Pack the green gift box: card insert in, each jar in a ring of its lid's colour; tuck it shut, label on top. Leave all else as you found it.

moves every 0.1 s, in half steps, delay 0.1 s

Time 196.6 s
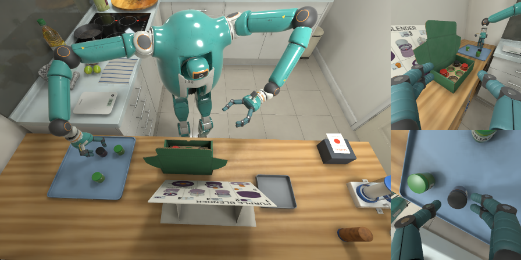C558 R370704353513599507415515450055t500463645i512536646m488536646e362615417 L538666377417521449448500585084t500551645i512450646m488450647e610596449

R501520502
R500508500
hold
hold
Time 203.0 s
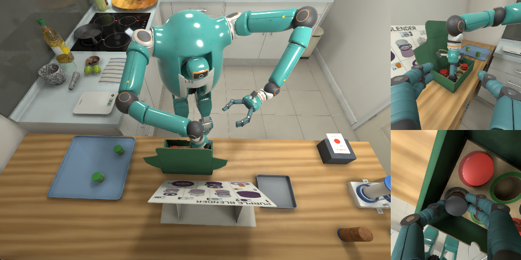C558 R504708353514599507413516454036t500473645i512525646m488527646e426639375 L538666377417521449448500585084t500551645i512450646m488450647e610596449

Rt500498500i500504500m500504500
Rt500498500
hold
hold
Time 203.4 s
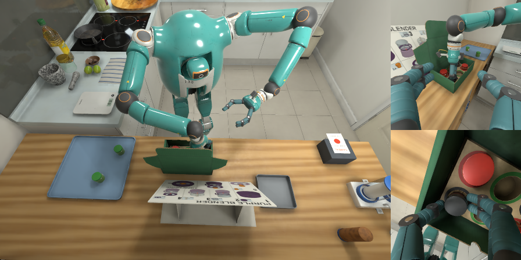C558 R504708353514599507413516454043t500470645i512529646m488531647e426639375 L538666377417521449448500585084t500551645i512450646m488450647e610596449

R500498500t500499500i500502500
R500482500t500498500
R500462500
R494446499
R482440502
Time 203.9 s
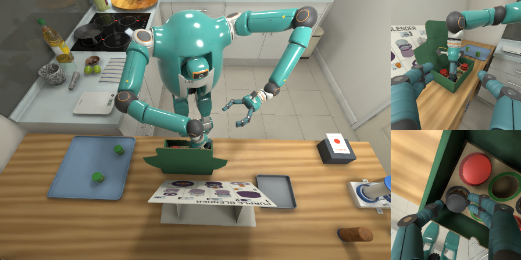C558 R504704353514599507413516454046t500468645i512531646m488531647e426637374 L538666377417521449448500585084t500551645i512450646m488450647e610596449

R448446506497498502500
R411460511493496504500
R390470511492496503500e396466524
R383476509492496503500e394466535
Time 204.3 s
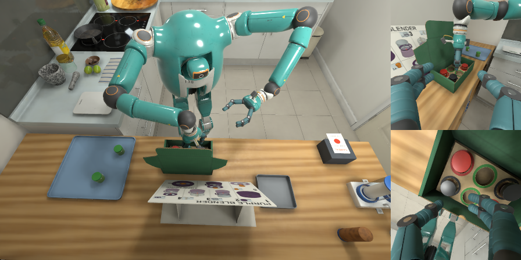C558 R493693354513599504413513452046t500468645i512531646m488531647e415630376 L539666377417521449448500585084t500551645i512450646m488450647e610596449

R380484501491494504500e396470543
R381488491491494504500
R381496484492494503500
R382496475491494504500
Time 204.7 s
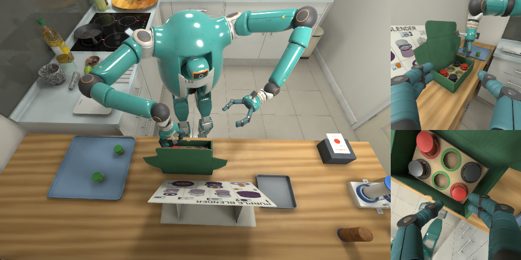C558 R467689354511599498415508448046t500468645i512531646m488531647e392623385 L538666377417521449448500585084t500551645i512450646m488450647e610596449

R383500473491496504500
R382500471491496504500
R382500471488494503500
R383500473488494503500
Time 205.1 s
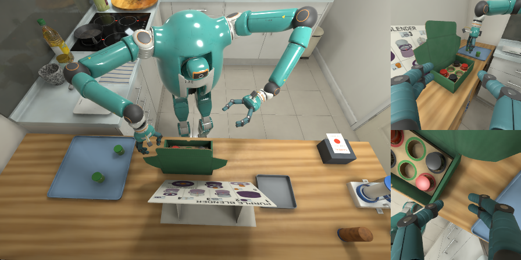C558 R441688348509599491417502445046t500468645i512531646m488531647e376619397 L538666377417521449448500585084t500551645i512450646m488450647e610596449

R383500473491494504500
R383502470491496504500e467474551
R385504464491496504500e478476539
R387506460488494503500
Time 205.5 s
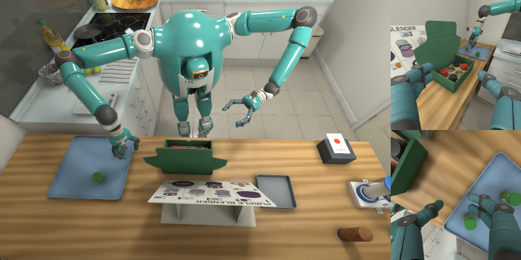C558 R415689342507598483419495442046t500468645i512531646m488531647e367614410 L538666377417521449448500585084t500551645i512450646m488450647e610596449

R390512454488494503500
R393520449491496504500
R407520444491496504500
R422520449491496504500
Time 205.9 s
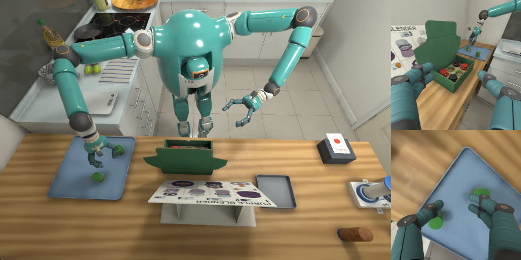C558 R391691331505597475421489439046t500468645i512531646m488531647e364613414 L538666377417521449448500585084t500551645i512450646m488450647e610596449

R442516460494496502500
R461510473496498501500
R481504486
hold
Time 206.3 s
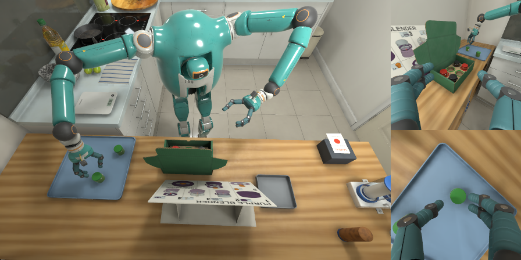C558 R377695323505596471423485438046t500468645i512531646m488531647e366617411 L538666377417521449448500585084t500551645i512450646m488450647e610596449

R500500500499500503500
hold
R500500500500500500500
hold
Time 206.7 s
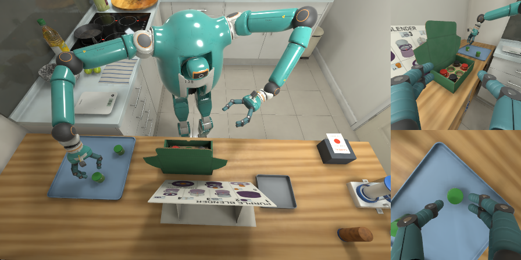C558 R376695322504596471423484438046t500468645i512531646m488531647e366618411 L539666377417521449448500585084t500551645i512450646m488450647e610596449

hold
R501520497t500495500i500505500m500505500
R501540494
R503548493
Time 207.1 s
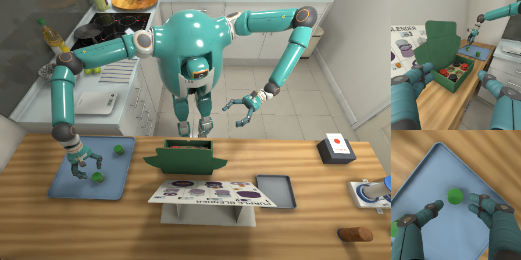C558 R376696322504595471423484438048t500467645i512532646m488532647e366618410 L538666377417521449448500585084t500551645i512450646m488450647e610596449

R503544493
R501540494
R499534496
R501520497
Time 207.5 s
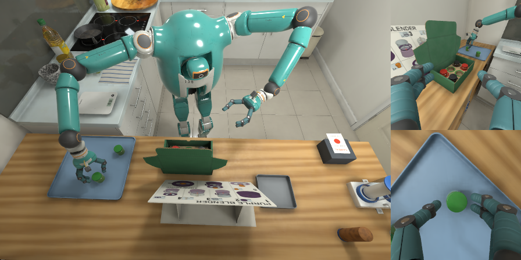C558 R377706320504596471423484438055t500463645i512536646m488536647e367624408 L538666377417521449448500585084t500551645i512450646m488450647e610596449

hold
R502500499
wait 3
Rt500508500i500492500m500492500
Rt500512500i500488500m500488500
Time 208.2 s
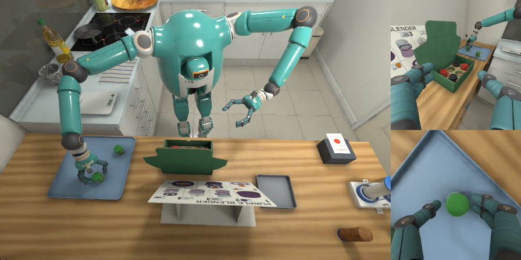C558 R377708320504596471423484438056t500463645i512536646m488536647e368625407 L538666377417521449448500585084t500551645i512450646m488450647e610596449

Rt500511500i500489500m500488500
Rt500501500i500499500m500499500
Rt500503499i500499500m500497499
Rt500510497i500494498m500493497
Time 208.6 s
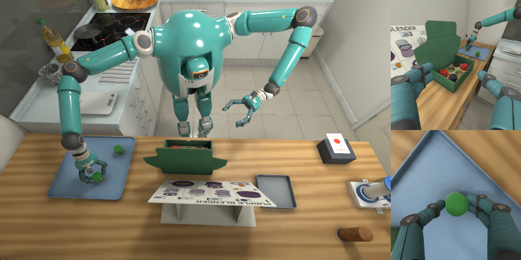C558 R377708320504595471423484438039t500471645i512527646m488528647e368625407 L538666377417521449448500585084t500551645i512450646m488450647e610596449

Rt500514496i500490497m500489497
hold
R500486500t500514496i500490498m500488497
R500464500499500498500t500514496
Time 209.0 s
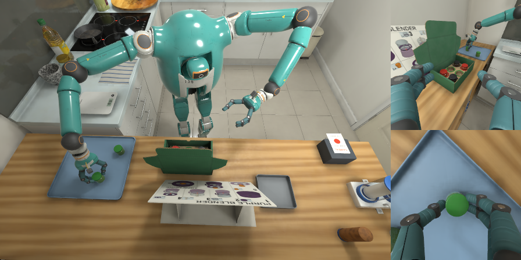C558 R377708320504596471423484438036t500473645i512526646m488527646e368625407 L538666377417521449448500585084t500551645i512450646m488450647e610596449

R509436506i500490498e491458516
R522418519
R547422534
R576444553
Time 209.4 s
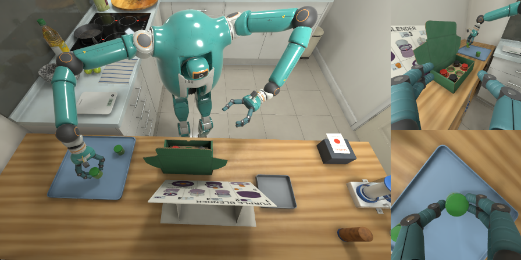C558 R381694322505595470423484438036t500473645i512525646m488527646e366618410 L538666377417521449448500585084t500551645i512450646m488450647e610596449

R598464560
R609474555
R615480543
R619488534500502500500
